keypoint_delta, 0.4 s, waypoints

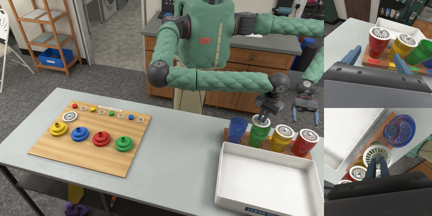R 486 772 776, -1 100 0, -66 -1 75, 13. L 739 835 819, -24 34 -91, -97 0 25, 92. Base. Camera 987, 1 67 74, 100 -1 0

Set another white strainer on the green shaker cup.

R513514497498499503504500497 L499499500 B500500500
